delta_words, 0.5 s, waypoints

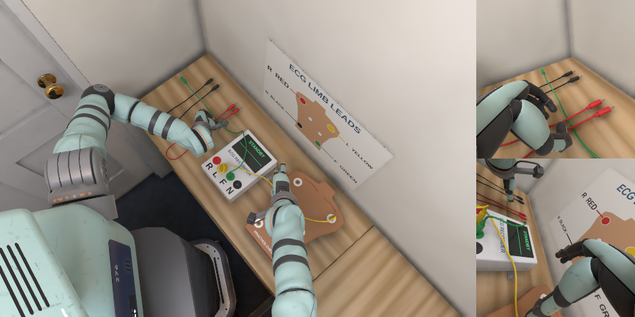R 80 903 244, 2 98 18, 10 -18 98, 81, tips 13 -10 103, 18 89 104, 3 90 105. L -112 991 496, 45 84 30, 62 -5 -78, 10, tips 14 -23 91, 15 -55 91, 5 -37 62. Base. Camera 1056, -3 94 34, 100 3 0

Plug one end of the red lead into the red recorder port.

R right 0 L left 4 down 27 away 14 tipaway 4 cw 4 tipright 1t500500500i499500500m500500499 B500500500
